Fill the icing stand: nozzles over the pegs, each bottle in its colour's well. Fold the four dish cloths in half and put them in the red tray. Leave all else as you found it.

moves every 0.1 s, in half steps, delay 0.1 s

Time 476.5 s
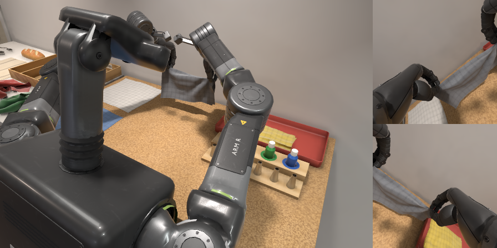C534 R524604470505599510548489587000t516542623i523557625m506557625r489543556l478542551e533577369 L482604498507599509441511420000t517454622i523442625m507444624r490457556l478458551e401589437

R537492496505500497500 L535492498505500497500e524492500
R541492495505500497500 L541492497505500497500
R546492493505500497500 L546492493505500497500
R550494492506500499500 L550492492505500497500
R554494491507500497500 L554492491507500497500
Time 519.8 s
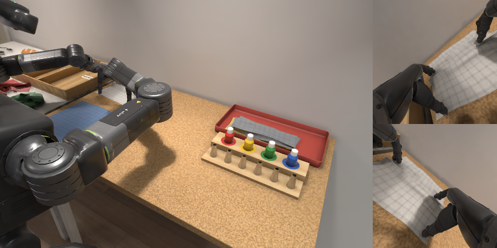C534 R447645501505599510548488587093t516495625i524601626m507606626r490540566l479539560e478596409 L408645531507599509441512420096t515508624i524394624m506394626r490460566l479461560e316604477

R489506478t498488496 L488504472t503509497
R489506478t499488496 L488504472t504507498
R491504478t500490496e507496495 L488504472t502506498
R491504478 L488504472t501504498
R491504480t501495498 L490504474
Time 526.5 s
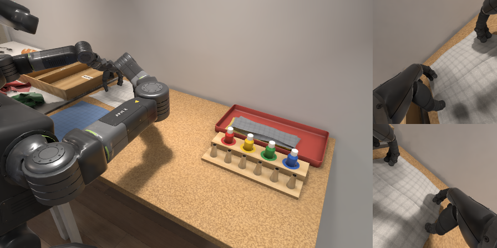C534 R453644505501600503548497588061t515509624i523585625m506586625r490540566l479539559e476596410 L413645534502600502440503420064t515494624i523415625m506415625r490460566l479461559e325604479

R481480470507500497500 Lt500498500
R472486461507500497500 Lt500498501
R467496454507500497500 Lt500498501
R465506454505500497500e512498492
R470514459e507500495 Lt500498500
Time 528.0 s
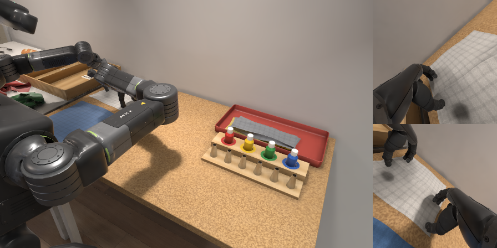C534 R441645490505599510548489587058t515512624i523585625m506586625r490540566l479539559e482596406 L413645534502600503440503420062t515492624i523415625m506415625r490460566l479461559e326604479

R492508485t500492501
R492508485t500489501
R492508485t500485500
R494508487t500483500
R494508489t500481500
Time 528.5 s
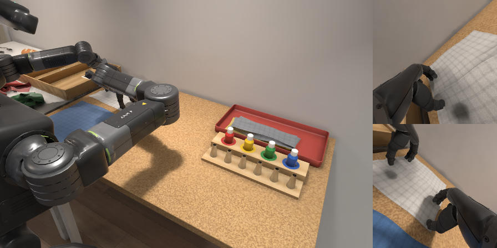C534 R440645488505599510548489587052t515518624i523585625m506586625r490540566l479539559e483596405 L413645534502600502440503420062t515492624i523415625m506415625r490460566l479461559e326604479

Rt500480500
Rt500479499
Rt500479499
Rt500480498
Rt500480498
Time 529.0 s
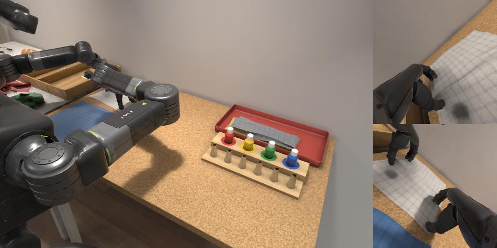C534 R440645487505599510548489587058t515512625i523585625m506586625r490540566l479539559e483596405 L413645534502600502440503420062t515492624i523415625m506415625r490460566l479461559e326604479

hold
Rt500482498
Lt500498500
hold
Rt500485498
Rt500487497
Rt500488497
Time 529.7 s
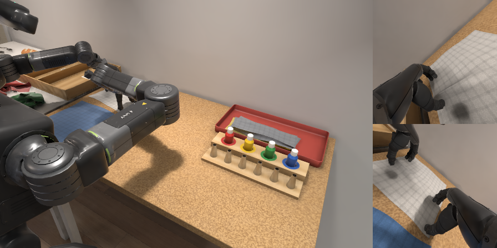C534 R440645487505599510548489587064t515506624i523585625m506586625r490540566l479539559e483596405 L413645534502600502440503420062t515492624i523415625m506415625r490460566l479461559e326604479

Rt500489498
Rt501492499 L500496498t500498501
R495508491 L500492498
R494508489t501493499 L500488498
R494508489t501491499 L500486498t500500499
R494506489t501491499 L500486498t500499499i500505500m500505500
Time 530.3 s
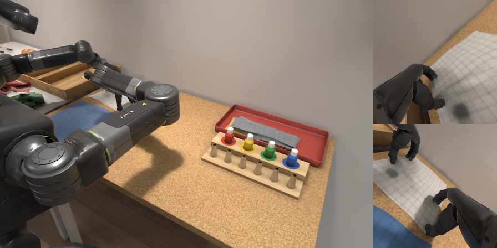C534 R439645486505599510548489587062t515508622i523585625m506586625r490540566l479539559e483596405 L413645534502600502440503420060t515490625i523415625m506415625r490460566l479461559e326604479

Rt501490499 L501488496t500493499i500510500m500510500
R497502493 L499490496t500488500i500512500m500512500
R499494496 L497494493t500489500i500511500m500512500
R500488498t500497502i500495500m500495500 L497496493t500491500i500505500m500505500
R505482505500500500500t499510503 L497498491500500502500t500498500i500504500m500504500
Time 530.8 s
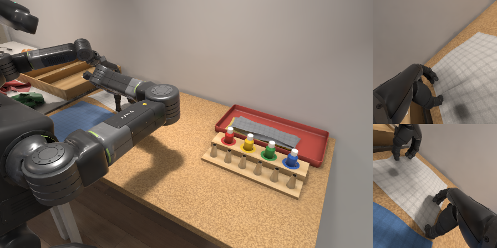C534 R439645485505599509548489587067t516503621i523585625m506586625r490540566l479539559e483596405 L412643533502600503440503420037t515480624i523428625m506428626r490460566l479461559e325603479

R514482514498500502500t499509503i501500500m500499500 L495498491t500497500
R520486524i500498500m500498499e495490503 L495498491m500503499
R526492529495500503500t500497500i500499500m500499500 L495498493t499500500m500500499
R531496534495500503500t500503500m500498500 L495498493t500499500m500499500
R531498535495500503500 L495496491
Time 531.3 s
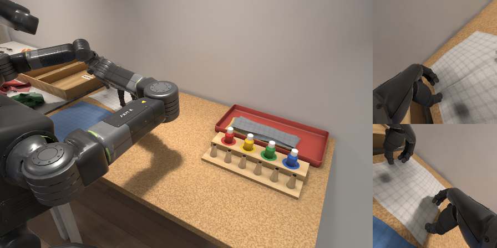C534 R442642490504600507548492587057t515509625i524580625m506581625r490540566l479539559e483594406 L411643532501600502440503420028t515475624i523432625m506433625r490460566l479461559e324603479

R529500533496500501500t500505500 L495498491
R524504526496500501500t500504500i500497500m500497500 L497500493498500502500
R521508520498500502500t500501500i500499500m500499500 L497504493
R514510512500500502500t500501500m500501500 L499506494
R507510507i500501500 L499508496
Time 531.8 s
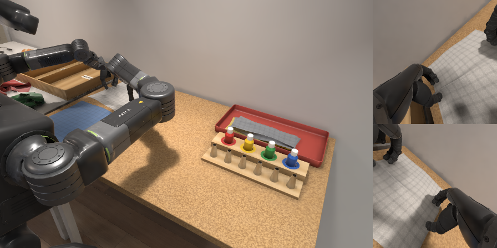C534 R449643498502600503548497588050t515514625i524579625m506578625r490540566l479539559e480595408 L410643531501600501440502420028t515475624i523432625m506431625r490460566l479461559e323603479

R502508502m500501500 L501508496
R500508498500500500500 L500510498
R500508498 L500508498
R502506498 L500506498
R500506498 L500506498
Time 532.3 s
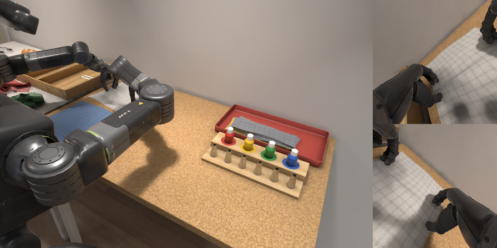C534 R450645500501600503548497588051t515514625i524579625m506580625r490540566l479539559e479597408 L410646530501600501440502420028t515475624i523432625m506431625r490460566l479461559e322604479

L500506498
hold
hold
R503500496
R501494496t501503500i500497500m500497500 Lm500501500
R501488496i500499500m500499500
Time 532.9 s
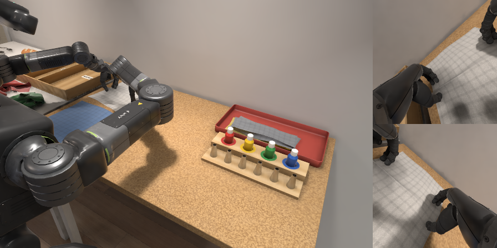C534 R450646499501600502548498588050t515514624i524579625m506580625r490540566l479539559e479597408 L410646530501600501440502420028t515475624i523432625m506431625r490460566l479461559e323604479

R499484494t500510499i500496500m500496499r500500498l500500499
R500488490t500502500i500499500m500499500r499500500l501500500e505488495
R500494488t500508499i500495500m500495500r500500499l500500499
R500500488t500497500i501500500m500500501r500500501l500500501
R500506490i500501500r500500501
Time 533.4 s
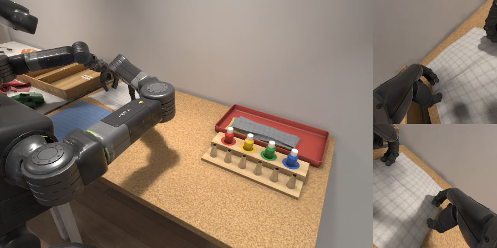C534 R450644498502600503548497588037t515522624i524574625m506575625r490540565l479539559e480595407 L410646530501600501440502420028t515475624i523432625m506432625r490460566l479461559e323604479

R501510494
R500510498
R500508498 Lt500500501
R500506498
hold
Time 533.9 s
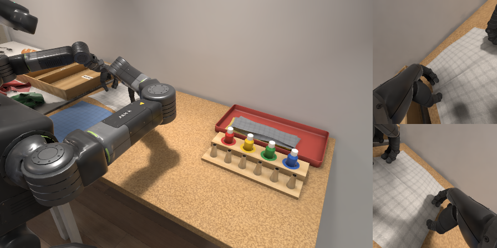C534 R450646497501600503548497588043t515518624i524576625m506576626r490540566l479539560e481596407 L410646530501600501440502420027t515475625i523432625m506432625r490460566l479461559e323604479

Rt500502500i500498500m500497499
R502506500t500506500i500497500m500496499r500500499l500500499
R502506502t501514498i499493499m500493498r500500497l500500497
R503506505t502521496i499491499m500491498l501500497 Lt501501500
R507506507t502522495i499492498m500492498r500500497
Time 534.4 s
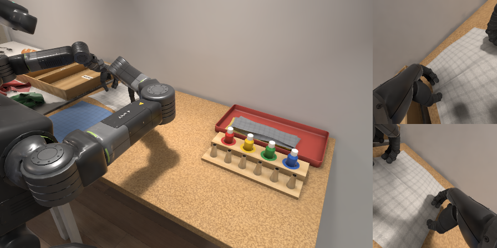C534 R449646497501600502548498588034t514521624i523571625m506570624r490540564l478539558e480597407 L410646530501600501440502420027t515474625i523432625m506432625r490460566l479461559e323604479

R507504507t502517496i500493499m500493499r500500497l501501498
R505502505t501509498i500495499m500495499l501500498 Lt501501500
R504500503t500505500i500495500m500495500r500500497l500500498
R504500503t500504500i500496500m500496500l500500498
Rt499500500r500501497l500500498
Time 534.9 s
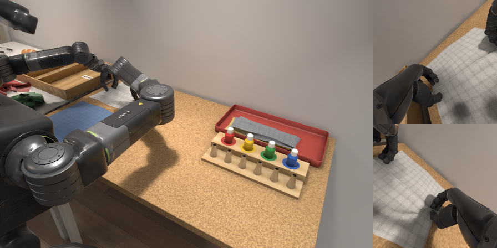C534 R451646499501600503548497588003t517543620i523560623m506560623r490540560l479540555e480597408 L410646530501600501440501420028t515475624i523432625m506432625r490460566l479461559e323604479

Rt499498502i500499501m500499501l500501498
Rt499495502i500501501m500500501r500501498l500501498
Rt499495502m500501501r499501499
Rt499495502i501501501r499501500l500501500
Ri501502501m500501501r500501502l500500502
Rt499495502r500500502
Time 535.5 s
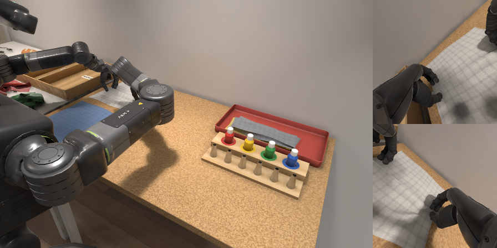C534 R451646500502600503548497588005t516539622i523559624m506560624r490542557l478541552e480597408 L410646530501600501440502420028t515475624i523432625m506432625r490460566l479461559e323604479

R500498498t499493502i500505501m500503501r500500503l501499502
R500494498t499492502r500499505l501499504
R501488496t499486502i500509501m500509501l500500503
R499484496t499493501i500502500m500503500r500501503l500500503 Lm500499500
R497482495502500500500t500491500i500506500m500506500r500500502 Lt501500500
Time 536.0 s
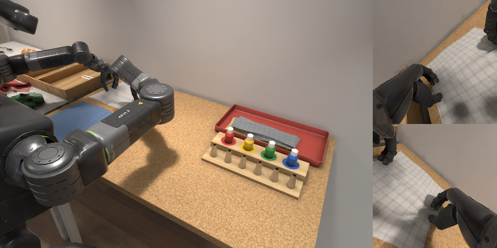C534 R451645500501600502548497588018t515531624i523565625m506564625r490541563l479540557e480597408 L410646530501600501440501420028t515475624i523432625m506432625r490460566l479461559e323604479

R495482493502500498500t500498500i500501500m500501500r500500502
R492486488502500498500t500493500i500507500m500507500l500500501
R488490484504500499500t500490500i500510500m500511500r500499501
R487496482504500499500t500485500i500515500m500515500l500499501
R487498482505500497500t500488500m500511500
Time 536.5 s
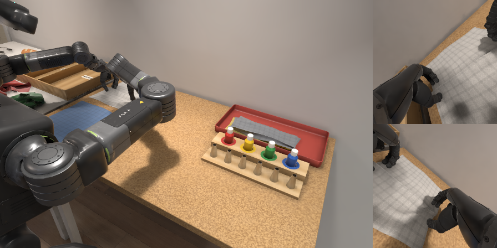C534 R449642498502600505548495588038t515520624i523574625m506574625r490541565l478540559e481595407 L410646530501600501440501420028t515475624i523432625m506432625r490460566l479461559e323604479

R485500481505500497500i500506500m500506500l501499501
R485502481505500497500e505494497
R488504484504500499500
R490504486
R494506489502500498500
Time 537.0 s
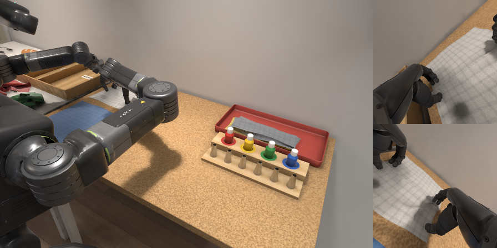C534 R445643494505599509548490587061t515509624i523585625m506585625r490540566l479539560e482594406 L410646530501600501440501420028t515475624i523432625m506432625r490460566l479461559e323604479

R497508493
R499510496
R500510498
R500508498
R500508498
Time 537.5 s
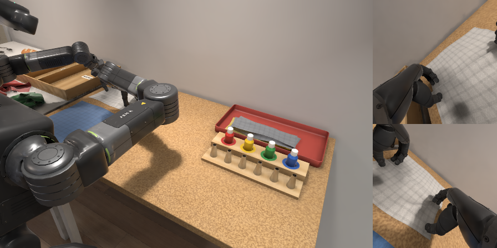C534 R444645493506599510548489587061t515508624i523585625m506585625r490540566l479539560e483596406 L410646530501600501440501420028t515475624i523432625m506432625r490460566l479461559e323604479

R500510498
hold
R499510496
R497510493t501499500
R494510489
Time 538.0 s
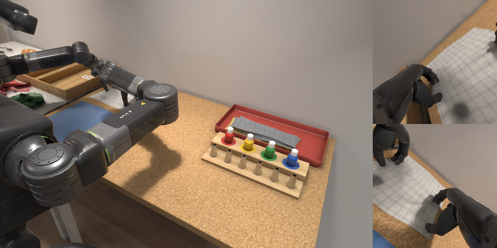C534 R444645492505599510548489587060t514510624i523585625m506585625r490540566l479539560e482596406 L410646530501600501440502420028t515475624i523432625m506431625r490460566l479461559e323604479

R492508487t502497501
R488508484
R487508482t503492501
R485508479t503488501
R483508479t503485500 Lt501500501
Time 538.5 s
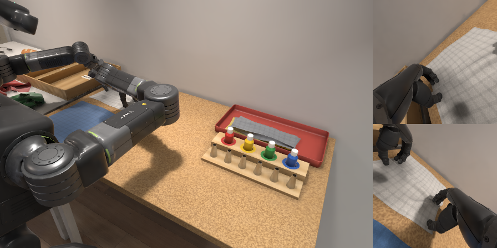C534 R442645490506599510548489587051t514518624i523585625m506585625r490540566l479539560e483596406 L410646530501600501440501420028t515475624i523432625m506432625r490460566l479461559e323604479

R485508481t503482500
R487510484t503481500
R490510488t503481499
R491510490t503480499 Lt501500500
Rt503479499
